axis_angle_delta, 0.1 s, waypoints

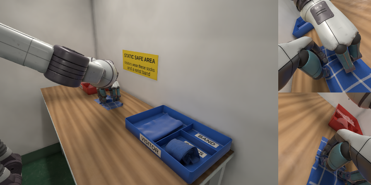R 655 -12 18, 4 0 -100, 0 100 0, 1, tips 23 51 148, 29 70 151, 6 76 152. L 739 -12 21, -4 0 -100, 0 100 0, 20, tips 21 -37 154, 30 -77 155, 6 -77 154. Base. Camera 274 -976 477, 55 75 -36, 81 -59 1

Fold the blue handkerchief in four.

right position: 0.1 0.1 -0.1; rotation: 0.65 -0.66 0.38 0.1; gripper: 0.0; thumb: 0.2 1.4 -0.6; index: 0.0 -0.9 -0.3; middle: 0.0 -0.6 -0.1
left position: -0.1 0.0 -0.4; rotation: 0.98 0.20 0.02 0.2; gripper: 0.0; thumb: 0.2 -2.2 -0.7; index: 0.0 1.4 -0.5; middle: 0.0 0.8 -0.3
base: 0.0 0.0 0.0
